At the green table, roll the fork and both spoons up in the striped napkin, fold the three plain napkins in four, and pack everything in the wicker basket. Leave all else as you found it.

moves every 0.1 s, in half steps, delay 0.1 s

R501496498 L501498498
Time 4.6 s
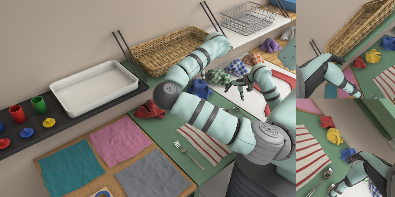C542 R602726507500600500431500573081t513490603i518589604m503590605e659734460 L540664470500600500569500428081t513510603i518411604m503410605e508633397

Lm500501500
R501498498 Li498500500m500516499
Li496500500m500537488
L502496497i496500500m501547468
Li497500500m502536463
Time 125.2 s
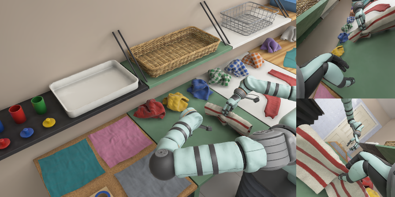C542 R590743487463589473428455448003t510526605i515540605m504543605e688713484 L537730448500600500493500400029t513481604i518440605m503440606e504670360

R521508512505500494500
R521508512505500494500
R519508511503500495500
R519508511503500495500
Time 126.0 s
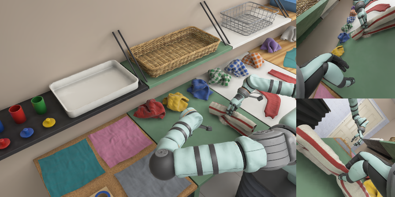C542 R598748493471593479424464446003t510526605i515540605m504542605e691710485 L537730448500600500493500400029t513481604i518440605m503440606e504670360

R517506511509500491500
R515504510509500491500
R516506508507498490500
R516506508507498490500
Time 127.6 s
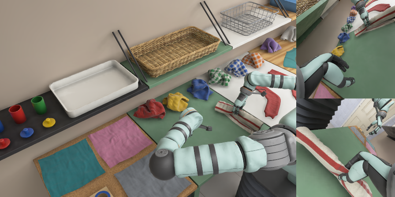C542 R610755502501600501421502439003t510526605i515540605m504542605e694702492 L537730448500600500493500400029t513481604i518440605m503440606e504670360

R509500504509500491500
R510500503507498490500
R510500503507498490500
R507500503507500490500
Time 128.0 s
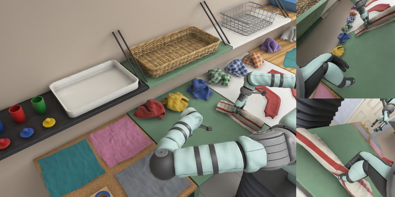C542 R613755503508600506421510439003t510526605i515540605m504542605e694700493 L537730448500600500493500400029t513481604i518440605m503440606e504670360

R507500503507500490500
R509500504509500491500
R510498503509500491500
R508498502507500490500
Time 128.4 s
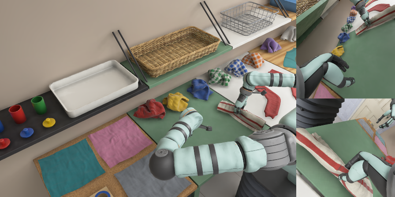C542 R614756504515598512422519440003t510526605i515540605m504542605e693699494 L537730448500600500493500400029t513481604i518440605m503440606e504670360

R507500503507500490500
R507500503506500492500
R506498501505500494500
R504498500504500495500
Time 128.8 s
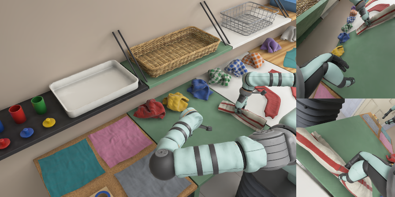C542 R616757505523596517424528441003t510526605i515540605m504542605e692697495 L537730448500600500493500400029t513481604i518440605m503440606e504670360

R503498499504500497500
hold
hold
hold
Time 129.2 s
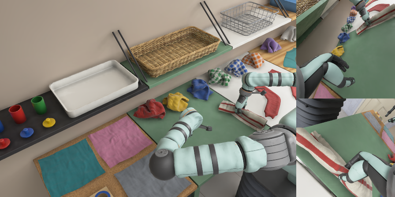C542 R617757506524595519425531442003t510526605i515540605m504542605e691697495 L537730448500600500493500400029t513481604i518440605m503440606e504670360

hold
R499498497504500495500
R497498496507500490500
R493496492513500482500
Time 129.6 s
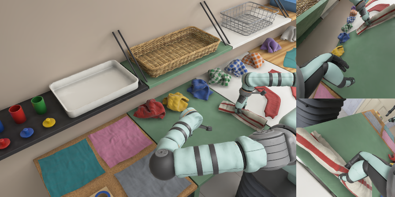C542 R616757505526595520425533442003t510526605i515540605m504542605e691697495 L537730448500600500493500400029t513481604i518440605m503440606e504670360

R489498490518500476500
R487498489521500475500
R489496490521500475500
R490496489521500475500
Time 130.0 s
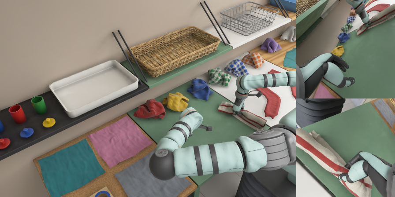C542 R615757504541586531432551447003t510526605i515540605m504542605e683696498 L537730448500600500493500400029t513481604i518440605m503440606e504670360

R489498490519500474500
R490498493514500480500
R494496495511500487500
hold
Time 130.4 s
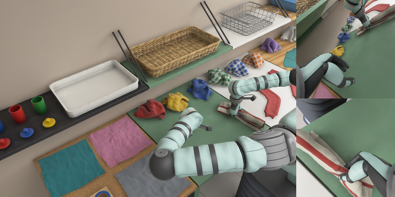C542 R613757503556571543444570456003t510526605i515540605m504542605e670694499 L537730448500600500493500400029t513481604i518440605m503440606e504670360

hold
hold
hold
hold
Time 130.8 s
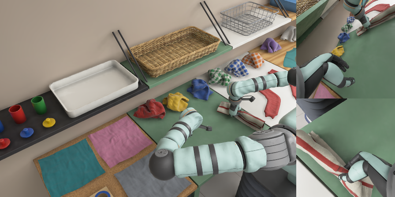C542 R613757503557570544445572457003t510526605i515540605m504542605e670694499 L537730448500600500493500400029t513481604i518440605m503440606e504670360

R502498496
hold
hold
hold
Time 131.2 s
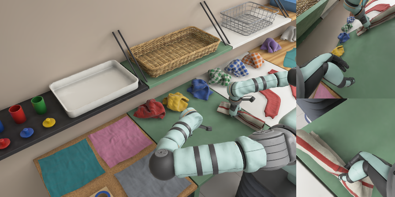C542 R613757503557570544445572457003t510526605i515540605m504542605e670694499 L537730448500600500493500400029t513481604i518440605m503440606e504670360

Rt504520493i502491496m500497498
Rt503508497i502502500m499507500
Rt502494499i502517501m499516501
Rt502488500i501522501m500519501
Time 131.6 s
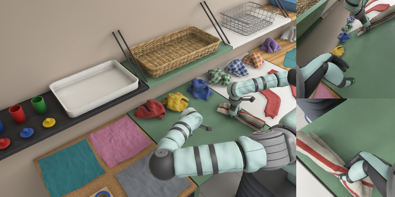C542 R613757503557570544445572457006t512528604i517545606m503549605e670694499 L537730448500600500493500400029t513481604i518440605m503440606e504670360

Rt501486500i501522499m500516500
Rt500492500m500508500
Ri501506499m500507500
Ri500502500
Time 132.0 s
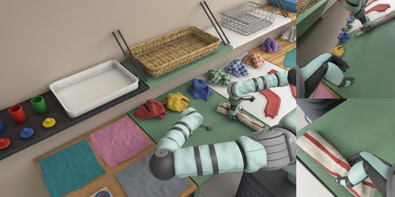C542 R613756503557570544445572457034t513515604i518564605m503560605e670694499 L537730448500600500493500400029t513481604i518440605m503440606e504670360

Rm500507500
R501500498i500501501m500507501
Rm500508501
Rm500508501
